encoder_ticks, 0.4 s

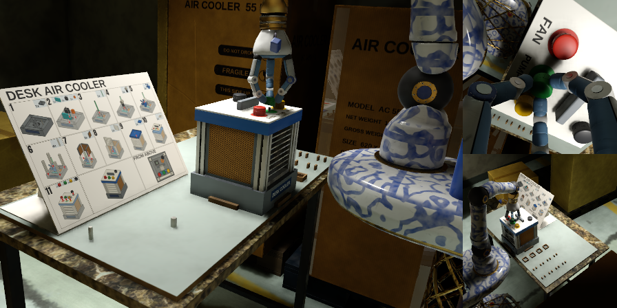R joints -5 3 17 117 3 64 20, 368 137 265, -9 3 -100, 100 0 -9, 23, tips 0 -18 146, 18 10 146, -16 10 146. Torso joints 540. Base. Camera -36 998 437, 48 -82 -32, -85 -52 6
1988,2085,2236,3375,2083,2779,2279,23,0,-18,146,18,10,146,-16,10,146,540,0,0,2048

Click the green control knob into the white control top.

1988,2095,2236,3381,2085,2769,2276,8,0,-10,143,8,4,141,-8,6,143,540,0,0,2048
